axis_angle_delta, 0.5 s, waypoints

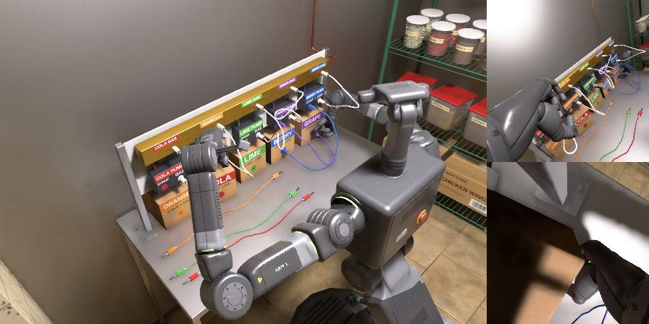R 575 -368 45, 22 82 -54, -7 -53 -84, 2, tips 15 35 106, 18 59 108, 7 45 62, -10 43 56, -22 41 51. L 339 311 457, 20 -42 -88, -78 47 -41, 18, tips 17 -23 107, 17 -70 107, 6 -43 74, -10 -40 66, -21 -39 60. Base. Camera -347 760 1103, 61 -46 -64, -64 -77 -6

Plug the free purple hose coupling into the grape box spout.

right position: 1.3 0.2 0.3; rotation: 0.12 -0.96 0.25 0.6; gripper: 0.0; thumb: 0.6 2.5 -1.8; index: 0.7 -2.7 -2.1; middle: 0.0 -0.1 0.0; ring: 0.0 0.0 0.0; little: 0.0 0.0 0.0
left position: -0.1 0.1 0.0; rotation: -0.99 0.16 0.01 0.1; gripper: 1.9; thumb: 0.0 0.0 -0.1; index: 0.0 0.0 0.0; middle: 0.0 0.0 -0.1; ring: 0.0 0.0 0.0; little: 0.0 0.0 0.0
base: 0.0 0.0 -0.1
